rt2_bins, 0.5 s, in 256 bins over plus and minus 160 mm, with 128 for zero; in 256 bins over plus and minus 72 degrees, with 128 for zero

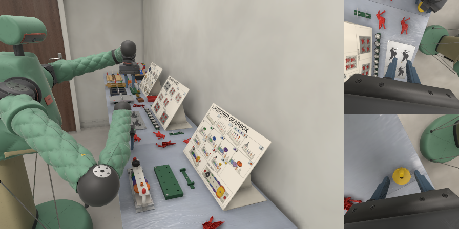R 507 -169 19, 0 0 -100, -95 31 0, 67. L 567 53 291, 0 0 -100, -100 -3 0, 25. Base. Camera 449 -1209 613, 27 89 -37, 96 -28 3

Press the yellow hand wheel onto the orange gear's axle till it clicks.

0 128 128 125 128 128 128 193 128 128 128 128 128 128 197 128 128 128
